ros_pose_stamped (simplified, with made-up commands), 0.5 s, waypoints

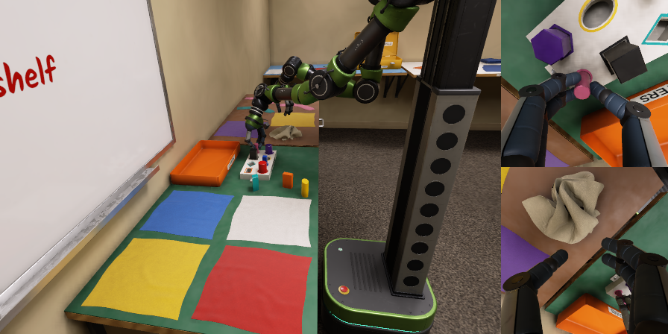R 473 -341 152, -1 0 -100, -70 71 1, 43, tips 0 -30 145, 12 30 147, -12 30 147. L 575 -98 62, 0 -3 -100, 62 78 -3, 9, tips 0 13 145, 12 -13 146, -12 -13 146. Base. Camera 314 1162 614, 20 -87 -46, -98 -20 -6
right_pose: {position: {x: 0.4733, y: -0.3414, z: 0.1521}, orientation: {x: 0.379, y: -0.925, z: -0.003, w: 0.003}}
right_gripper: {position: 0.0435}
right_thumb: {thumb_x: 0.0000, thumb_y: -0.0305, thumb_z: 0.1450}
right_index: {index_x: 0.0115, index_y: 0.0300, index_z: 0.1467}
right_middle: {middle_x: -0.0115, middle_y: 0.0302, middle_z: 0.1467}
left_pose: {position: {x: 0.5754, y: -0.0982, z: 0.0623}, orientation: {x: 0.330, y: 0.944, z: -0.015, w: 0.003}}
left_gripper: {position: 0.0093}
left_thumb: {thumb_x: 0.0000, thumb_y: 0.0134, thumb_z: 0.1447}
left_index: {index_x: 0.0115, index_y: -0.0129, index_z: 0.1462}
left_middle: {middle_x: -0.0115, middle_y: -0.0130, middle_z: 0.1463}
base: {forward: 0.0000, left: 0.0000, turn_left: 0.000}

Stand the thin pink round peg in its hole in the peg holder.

right_pose: {position: {x: 0.4733, y: -0.3415, z: 0.1520}, orientation: {x: 0.379, y: -0.925, z: -0.002, w: 0.003}}
right_thumb: {thumb_x: 0.0000, thumb_y: -0.0305, thumb_z: 0.1449}
right_index: {index_x: 0.0115, index_y: 0.0302, index_z: 0.1467}
right_middle: {middle_x: -0.0115, middle_y: 0.0303, middle_z: 0.1467}
left_pose: {position: {x: 0.5751, y: -0.0980, z: 0.0540}, orientation: {x: 0.330, y: 0.944, z: -0.015, w: 0.003}}
left_gripper: {position: 0.0000}
left_thumb: {thumb_x: 0.0000, thumb_y: 0.0032, thumb_z: 0.1406}
left_index: {index_x: 0.0115, index_y: -0.0040, index_z: 0.1432}
left_middle: {middle_x: -0.0115, middle_y: -0.0014, middle_z: 0.1416}
base: {forward: -0.0002, left: -0.0001, turn_left: 0.000}
